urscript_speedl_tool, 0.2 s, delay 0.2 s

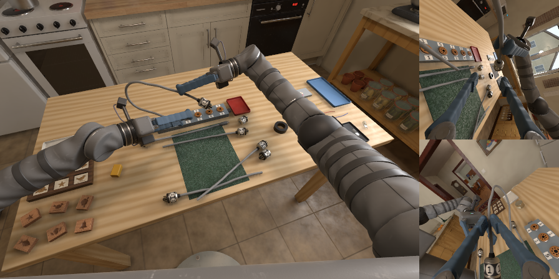R -91 385 502, -91 17 -38, -24 52 82, 6. L -88 443 427, 76 28 59, 54 -78 -32, 54. Camera 619, 0 79 61, 100 0 0

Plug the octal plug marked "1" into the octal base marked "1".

speedl(in_tool([0.000, 0.000, 0.000, 0.00, 0.00, 0.00]), a=5) # right
rq_move(255) # right
speedl(in_tool([0.002, 0.000, 0.002, -0.01, -0.01, 0.01]), a=5) # left
rq_move(145) # left
